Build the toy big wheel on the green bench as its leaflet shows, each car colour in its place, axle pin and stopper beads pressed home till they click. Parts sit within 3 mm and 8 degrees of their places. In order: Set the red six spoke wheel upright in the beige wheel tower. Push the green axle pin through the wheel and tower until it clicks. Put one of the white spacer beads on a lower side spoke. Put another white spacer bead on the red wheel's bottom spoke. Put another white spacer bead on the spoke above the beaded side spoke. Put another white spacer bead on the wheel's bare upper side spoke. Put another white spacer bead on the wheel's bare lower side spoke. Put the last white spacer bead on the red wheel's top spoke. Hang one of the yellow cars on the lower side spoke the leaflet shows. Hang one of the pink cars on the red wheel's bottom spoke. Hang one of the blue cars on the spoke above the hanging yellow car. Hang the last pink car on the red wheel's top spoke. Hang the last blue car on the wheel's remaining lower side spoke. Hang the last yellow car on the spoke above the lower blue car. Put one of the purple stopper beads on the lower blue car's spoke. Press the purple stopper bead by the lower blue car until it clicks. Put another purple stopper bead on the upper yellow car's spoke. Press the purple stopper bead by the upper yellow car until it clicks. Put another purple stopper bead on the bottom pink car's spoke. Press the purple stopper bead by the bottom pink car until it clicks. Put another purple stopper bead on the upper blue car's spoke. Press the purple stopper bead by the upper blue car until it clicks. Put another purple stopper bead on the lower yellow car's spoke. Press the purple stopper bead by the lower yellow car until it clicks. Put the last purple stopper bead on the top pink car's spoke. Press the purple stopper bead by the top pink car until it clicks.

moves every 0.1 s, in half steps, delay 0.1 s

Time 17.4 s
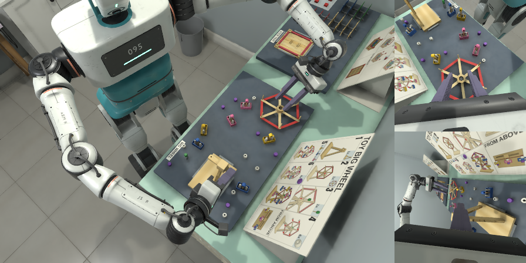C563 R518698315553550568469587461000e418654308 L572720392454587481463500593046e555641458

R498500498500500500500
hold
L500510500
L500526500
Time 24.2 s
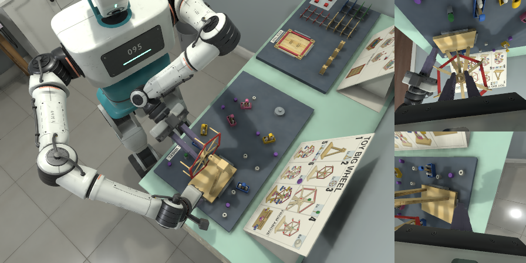C563 R490735301525591532444541428000e407646303 L494698329568550446562500578027e509622383

R504500506
R504500506
R504500504
R504500504
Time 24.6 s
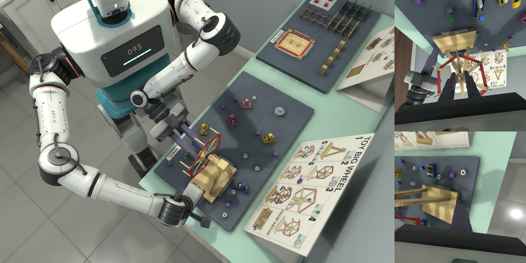C563 R491735302525591532444541428000e408646303 L494698329568550446562500578027e509622383

R502500504
R502500504
R502500502
hold
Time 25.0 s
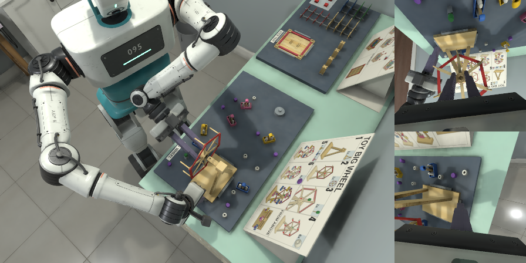C563 R492735303525591532444541428000e409646303 L494698329568550446562500578027e509622383

R496498494
R492496490
R489490484
R487484484
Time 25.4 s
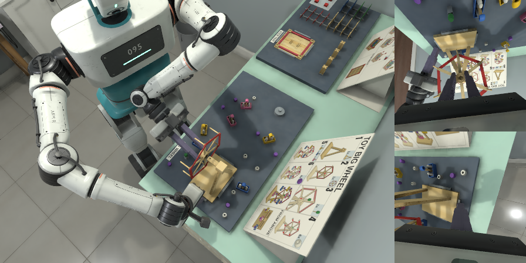C563 R491734301525591532444541428000e408646303 L494698329568550446562500578027e509622383

R492486490
hold
hold
hold
hold
